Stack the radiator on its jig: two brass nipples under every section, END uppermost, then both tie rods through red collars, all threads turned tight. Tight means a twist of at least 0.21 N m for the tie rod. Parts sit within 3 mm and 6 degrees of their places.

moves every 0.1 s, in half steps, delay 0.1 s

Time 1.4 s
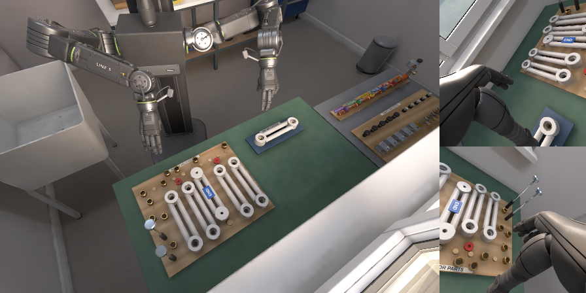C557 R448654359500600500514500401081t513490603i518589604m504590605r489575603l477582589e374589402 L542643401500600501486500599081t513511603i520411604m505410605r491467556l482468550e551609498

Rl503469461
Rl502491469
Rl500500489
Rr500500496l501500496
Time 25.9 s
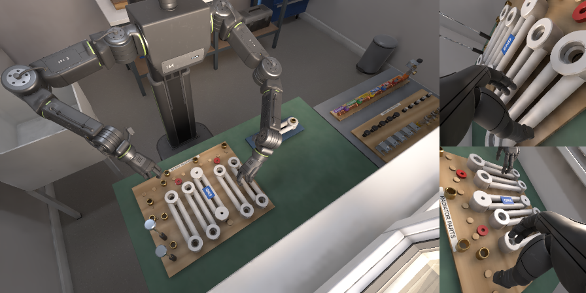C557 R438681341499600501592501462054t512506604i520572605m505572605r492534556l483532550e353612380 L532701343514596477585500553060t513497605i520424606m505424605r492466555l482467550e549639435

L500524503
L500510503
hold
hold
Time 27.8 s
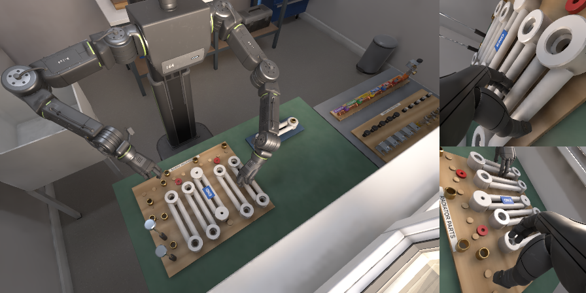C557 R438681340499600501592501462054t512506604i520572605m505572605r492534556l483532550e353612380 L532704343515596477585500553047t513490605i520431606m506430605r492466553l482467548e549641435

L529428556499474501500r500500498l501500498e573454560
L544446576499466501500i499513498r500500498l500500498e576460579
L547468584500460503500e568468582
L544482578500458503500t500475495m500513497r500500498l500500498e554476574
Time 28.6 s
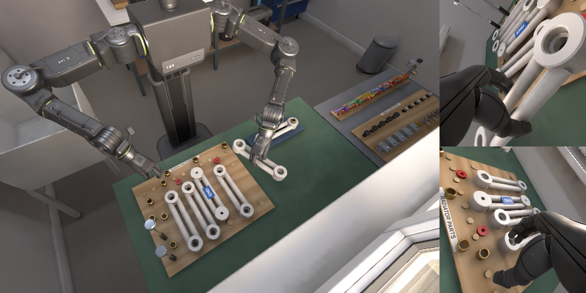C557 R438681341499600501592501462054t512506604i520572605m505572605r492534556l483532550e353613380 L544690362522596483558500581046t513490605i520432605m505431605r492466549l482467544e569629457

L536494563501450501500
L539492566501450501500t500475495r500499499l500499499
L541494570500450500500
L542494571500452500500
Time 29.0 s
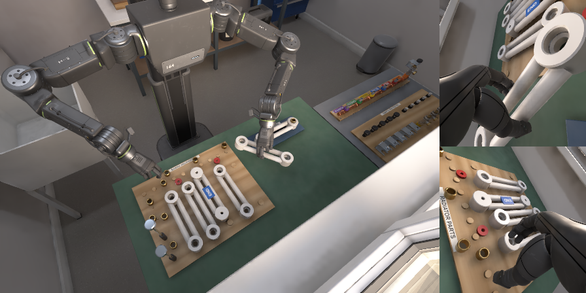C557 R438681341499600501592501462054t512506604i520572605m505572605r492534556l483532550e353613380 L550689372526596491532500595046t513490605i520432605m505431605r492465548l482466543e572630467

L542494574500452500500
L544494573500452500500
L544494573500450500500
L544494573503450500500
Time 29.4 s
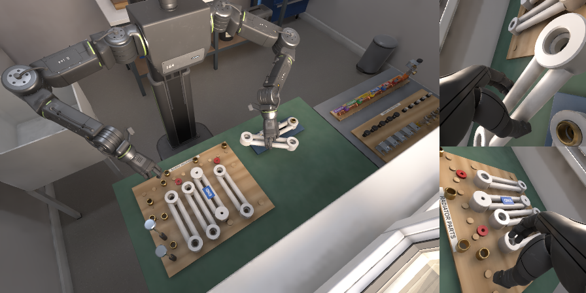C557 R438681341499600501592501462054t512506604i520572605m505572605r492534556l483532550e353613380 L558689384527596498504501600046t513490605i520432605m505431605r492464547l482465542e574631478

L544494573503450500500
L544494573501452499500e504490545
L545494574500452500500e502486544
L544494573500452500500e502486541
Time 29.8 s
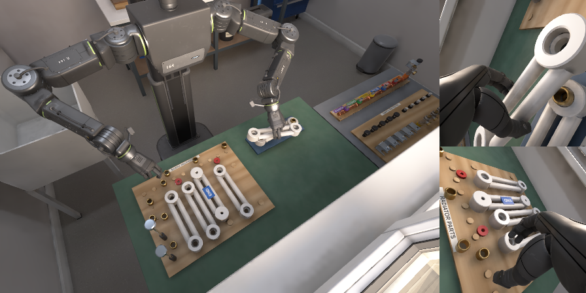C557 R438681341499600501592501462054t512506604i520572605m505572605r492534556l483532550e353613380 L566688397526596507475500597046t513490605i520432605m505431605r492464547l482465542e575631487

L536494563500458500500
L528496549501468499500
L516496529501480499500
hold
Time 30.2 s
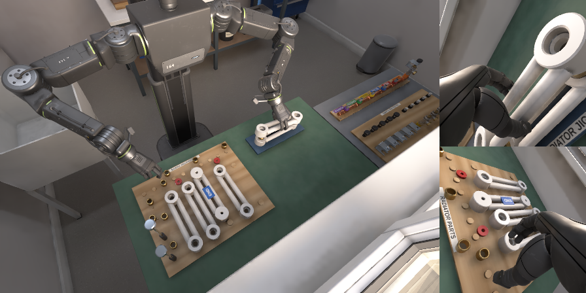C557 R438681341499600500592501462054t512506604i520572605m505572605r492534556l483532550e353613380 L572688408524596512452501588046t513490605i520432605m505431605r492464547l482465542e575629493

hold
hold
hold
hold
hold
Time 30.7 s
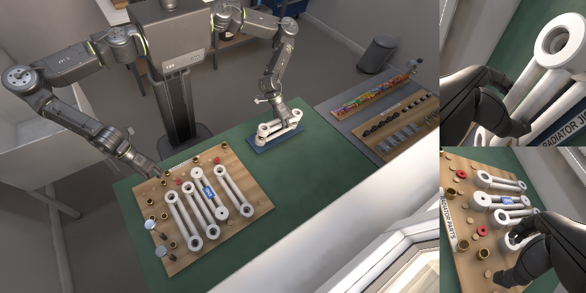C557 R438681341499600500592501462054t512506604i520572605m505572605r492534556l483532550e353613380 L573688410524596514448500585046t513490605i520432605m505431605r492464547l482465542e575629494

L497496500
hold
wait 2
L500510500503500497500
L501522499507500493500
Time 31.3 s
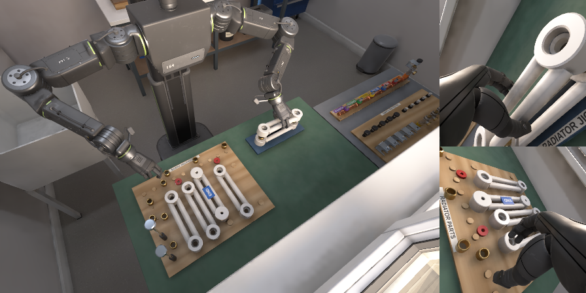C557 R438681341499600500592501462054t512506604i520572605m505572605r492534556l483532550e353613380 L573688409524596514448500585046t513490605i520432605m505431605r492464547l482465542e575629494

L500530500
L500528500
L499524501501500499500
L499520501
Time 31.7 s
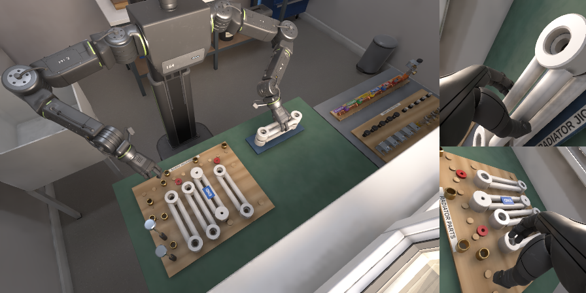C557 R438681341499600501592501462054t512506604i520572605m505572605r492534556l483532550e353613380 L574694409527595517448499585046t513490605i520432605m505431605r492464547l482465542e574631492

L499512501
hold
R501500501 L500504503
hold
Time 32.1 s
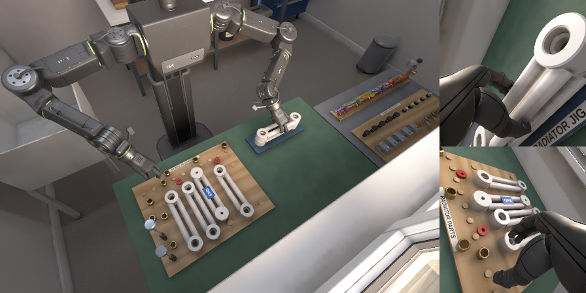C557 R438681341499600501592501462054t512506604i520572605m505572605r492534556l483532550e353613380 L574696409527595518448499585046t513490605i520433605m505431605r492464547l482465542e574632491

L500498503
hold
hold
hold
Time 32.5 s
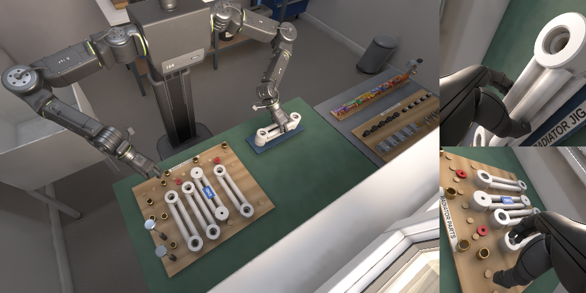C557 R438681341499600501592501462054t512506604i520572605m505572605r492534556l483532550e353613380 L574696409527595518448499585046t512490605i520433605m505431605r492464547l482465542e574633491

R504502493499504499500 L500500503t500487498i500506499m500506499
R507506481499508499500 Lt499500500i500501500m500501500
R512514464500514500500 Lt500501500i500499500m500499500
R517520450500520500500 Lt500501500i500498500m500498500
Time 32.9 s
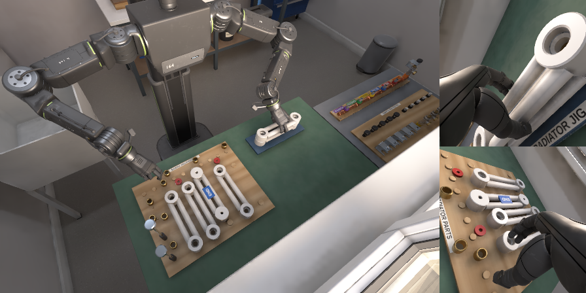C557 R438682339500600500591500459054t512506604i520572605m505572605r492534556l483532550e354613379 L574696409527595517448499585048t512492605i521432605m505430605r492464547l482465542e574633491

R523524439500524500500 Lt500501500i500498500m500498500
R524526432499526501500 L499494501t500502500i500497500m500497500
R524528429499528501500e552512455 L499470501t500503500
R524528429497528500500e552510458 L494444500500502500500t500502500i500498500m500499500r500500501l500501501
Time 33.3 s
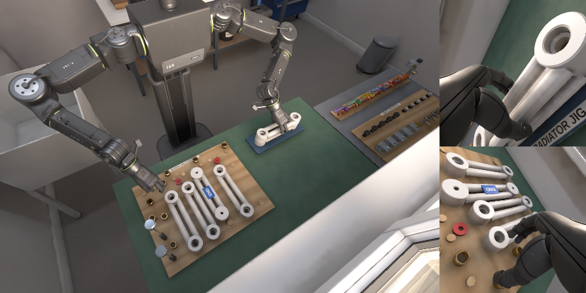C557 R442687328499600501585501447054t512506604i520572605m505572605r492534556l483532550e360615373 L574696409527595518448499585053t513494605i521429605m506428605r492464547l482465542e574632491

R526528427497528500500 L473434493500512503500r500502503l500501503
R524528429497528500500 L443440487500524508500t500499500r500501505l500502505
R524526432499526499500 L418458479499536513500i499499500r500501503
R522524437499524499500 L402476475499542516500
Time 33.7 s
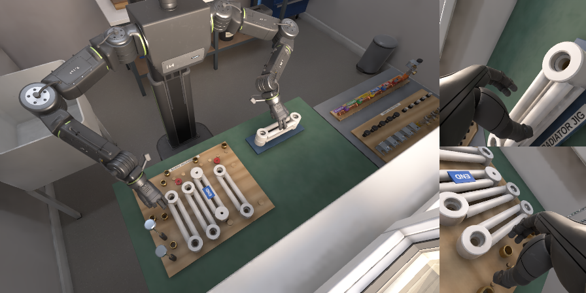C557 R446692316499600501575501434054t512506604i520572605m505572605r492534556l483532550e369617366 L568686407526595515455498589055t512495605i521428605m506427605r492466551l482467546e575629492

R516520449499520499500 L395486471499546516500r500500502l501500501e501502470
R511514463499514501500 L392492471499548516500l501500501e499504463
R507506479499508501500 L391498469499548516500l500500501e498508459
L389504471497548517500r500500502l500500501e495514456
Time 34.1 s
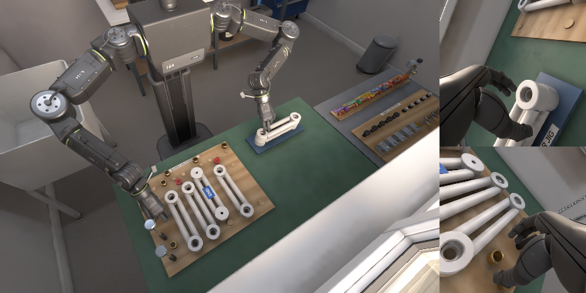C557 R449695307500600501568501427054t512506604i520572605m505572605r492534556l483532550e376620362 L550684402521597509481495598055t513495605i520427605m506427605r492466553l482467548e575629487

L392510471499548518500l500500502
L393516472499548518500
L398522474499546518500r500500501
L401528474497546517500
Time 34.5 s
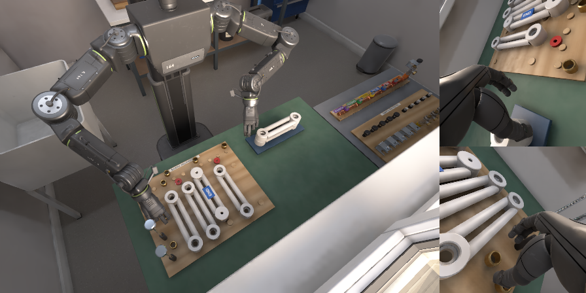C557 R450695306499600500567501426054t512506604i520572605m505572605r492534556l483532550e377620362 L532686397513599504510495599055t513494605i520427605m506427605r492466555l482467550e574632480

L403534473497546517500
L408538475497546517500
L419536477497540514500
L436532483497532511500
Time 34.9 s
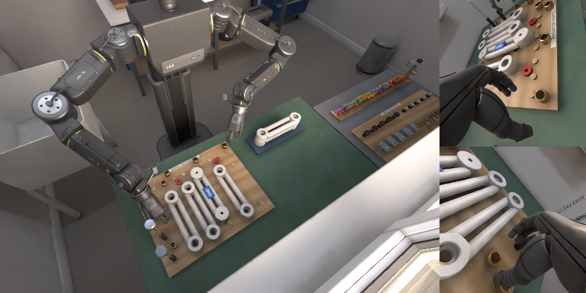C557 R450695306499600500567501426054t512506604i520572605m505572605r492534556l483532550e377620362 L515691392504600501537498593055t513494605i520427605m506427605r492466555l482467550e571637471

L462520491499520507500
hold
L496502501
hold
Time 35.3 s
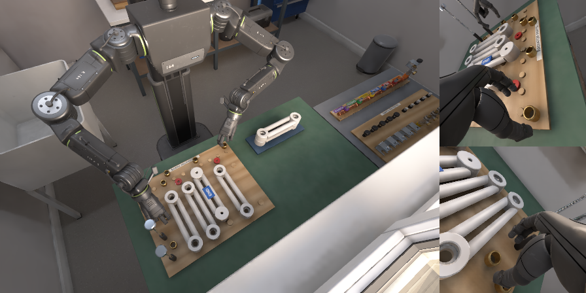C557 R450696306499600500567501426054t512506604i520572605m505572605r492534556l483532550e377620362 L508695390500600500547500588055t513494605i520427605m506427605r492466555l482467550e568640466

hold
R500524500499502499500t500505500i500495500m500495500 L501524499t500495500i500505500m500505500e496504496
R503548497 L501550496
R503562497t500505500i500495500m500495500 L501564496i500505500m500505500
R503558500t500505500i500495500m500495500 L501560499t500496500i500505500m500505500
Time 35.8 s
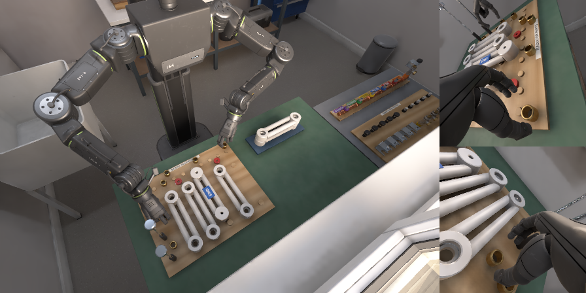C557 R450699306500600500567500425047t512509604i520569605m505569605r492534556l483532550e379622361 L508698389500600500547500588048t513491605i520431605m506431605r492466555l482467550e568641466

R501538501t500504500i500495500m500495500 L501540501t500496500i500505500m500505500
R500518503499500499500t500504500i500495500m500495500 Lt500496500i500505500m500505500
Rt500504500i500495500m500495500 Lt500496500i500505500m500505500
Rt500504500i500495500m500495500 Lt500496500i500505500m500505500
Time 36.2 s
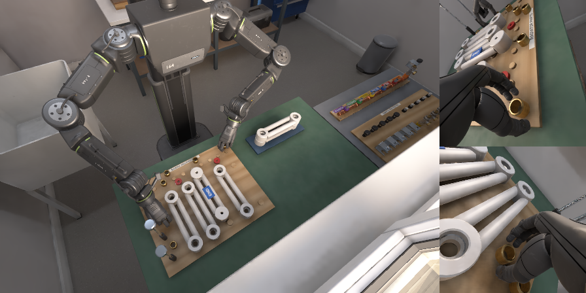C557 R450707305500600500567500425037t512514604i520563605m505563605r492534556l483532550e381625361 L508706389500600500547500588038t513487605i520437605m505436605r492466555l482467550e566644466

R500498503t500504500i500494500m500495500 Lt500496500i500505500m500504500
Rt500504500i500494500m500495500 Lt500495500i500505500m500504500
Rt500504500i500494500m500495500 Lt500495500i500505500m500504500
Rt500504500i500494500m500495500 Lt500495500i500505500m500504500
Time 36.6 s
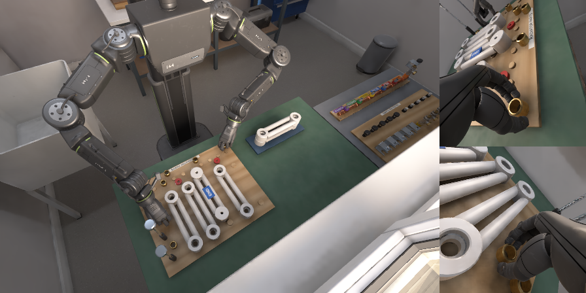C557 R450707305501600500567499425026t513518604i520556606m505557605r492534556l483532550e381626361 L508707389500600500547500588027t513482605i520443605m505442605r492466555l482467550e566644466

Rt501500500i500499500m500495500 Lt500495500i500505500m500504500
Rt500502499i499498499m500499499 Lt500500499i501500500m500505500
Rt501509498i499496498m500498498r500500499l500500499 Lt500495498i500502499m500501499
R500494503t501515497i499493498m500496498r500500497l500500498 L500496503t501488497i499504498m500503498r500500498l500500498
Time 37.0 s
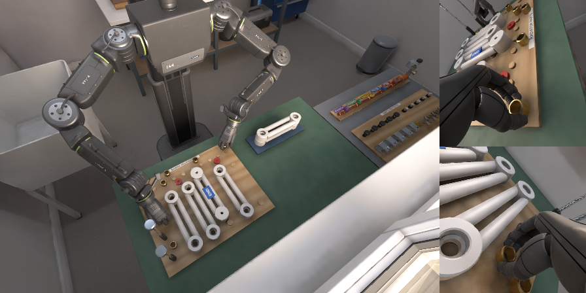C557 R450707306501600500567499425022t513518605i520553606m505553606r492534556l483532550e381626361 L508707389500600500547500588021t513480605i520446606m506446606r492466555l482467550e566644466

R501472504t501512498i499494499 L500484503t501485497i499506498m500504498l501500498
R506446508l501500498 L501466504t501489498i499505499r500500497
R530428529500496500500i499493498m500495498r500500498l501500498 L513444507500496500500i499506499l501500498
R556426554500490500500r500500498e500472494 L529428514500492500500r500500498
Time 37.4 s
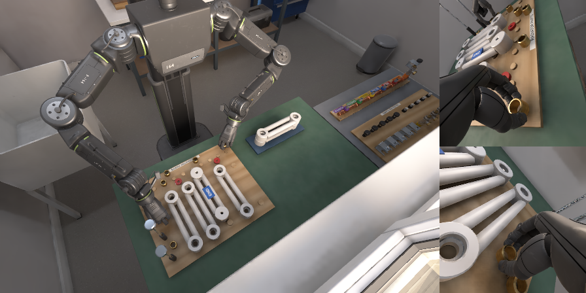C557 R450703306501600500567499425020t513521604i520553606m505553605r492534553l483532548e380624361 L508704389500600500547500588019t513477604i520446605m506445605r492466553l483467548e566643466

R583440575500482500500t501511497r500500498l500500498 L550426520500484500500t501489497r500500498l500500498
R596458587500476500500t501513497i499493498m500494498r500500498l500500498 L567432528500478500500t501488497i499507498m499506498r500500498l500500498
R604472594501474501500t501515496i498492497r499500498 L577438533500474500500t501487496r499500498
R605478596500472500500m500493497r499500498l500500498 L583444535500474500500t501486496i499508497m499507497r499500498l500500498
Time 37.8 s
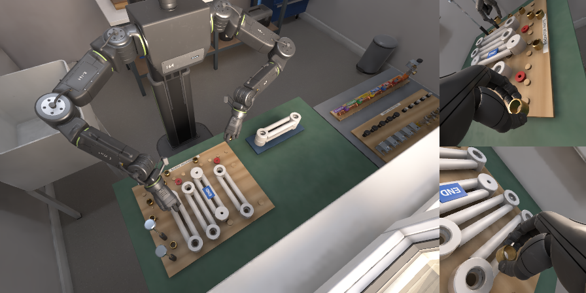C557 R462693316501600500573499431019t512521604i520552606m505553605r492534551l483533546e381621360 L516693391500600500540500592019t513478604i520446606m505445605r492466551l483467546e571637472

R605480596500472500500t502515496r500500498e559504479 L586452535500474500500r500500498
R604482597500474500500r500501498l500501499e568504479 L588460538500476500500r500499498l500499499
R604482597500474500500e576502479 L591468538500474500500l500499499
R605482596501476499500 L593476539500472500500
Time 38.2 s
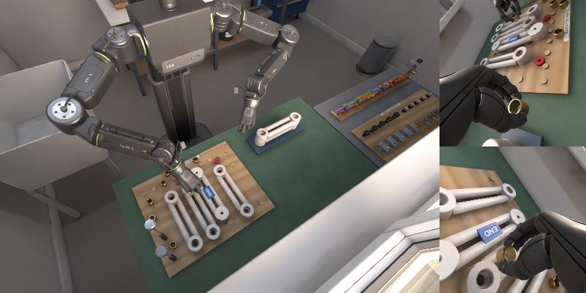C557 R480690332500600499583500444019t512521604i520552605m505553605r492534548l482533544e390622357 L530684397500600500525500597018t513477604i520447605m505446605r492466548l482467544e575630484

R605482596501476499500 L594482538500470500500
R605480596500476500500 L595486536500468500500e501466562
R605480596500474500500m500494498r500501499l500501499 L595490539500468500500
R602482596500474500500 L595492539500470500500
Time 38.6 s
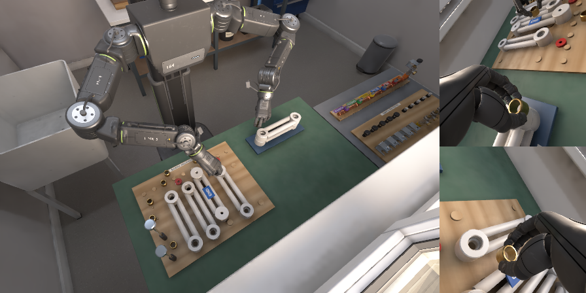C557 R498687348500600500590500456019t512521604i520552605m505553605r492535548l482534544e404623354 L546681403500600500509500600018t513477604i520447605m505446605r492465548l482466543e575625496

R602482596501476499500e606504505 L595494539501472499500
R604482594500476497500e609498511 L595496539501472499500
R604482594500474497500 L595496539501472499500
R602482596500474500500 L595498539500472500500
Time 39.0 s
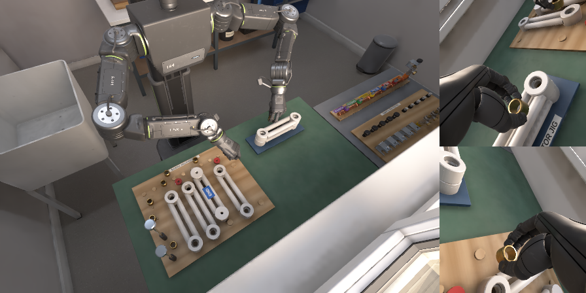C557 R516684364500600500595500470019t512521604i520552605m505553605r492536547l482535543e422624354 L563680410499600500491500600018t513477604i520447605m505446605r492465548l482466543e574620506

R602484596500474500500 L595498539499472499500
R602484596501474499500 L594498538499472499500
R602486596500476497500e607498548 L594496538500472497500
R599488593500478497500e607496556 L588496535501474499500
